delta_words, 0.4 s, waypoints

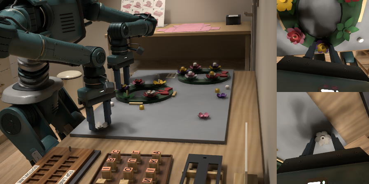R -147 424 1085, 0 100 0, -69 0 -72, 53. L -89 398 1422, 0 100 0, -56 0 -83, 44. Base. Camera 453, -2 29 96, 100 7 0

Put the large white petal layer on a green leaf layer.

R right 0 close 4 L right 6 up 14 near 2 tipnear 1 ccw 1 tipright 1 B500500500
